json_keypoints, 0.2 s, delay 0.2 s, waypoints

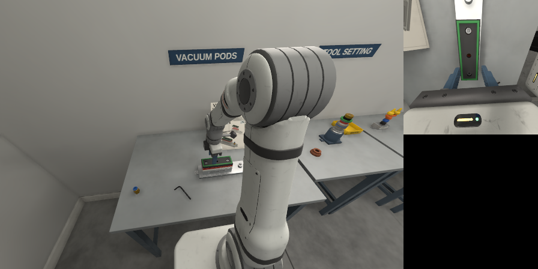R 450 18 127, 0 0 -100, -100 -7 0, 50. Base. Camera 6 138 691, 74 -11 -67, -15 -99 0
{"arm": {"points": [450.4, 18.3, 247.4, 485.3, 20.6, 127.3, 415.0, 15.5, 127.5]}, "base": [0.0, 0.0, 0.000]}

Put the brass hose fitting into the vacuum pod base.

{"arm": {"points": [435.8, 120.9, 247.4, 461.8, 138.4, 127.3, 408.2, 104.3, 127.5]}}
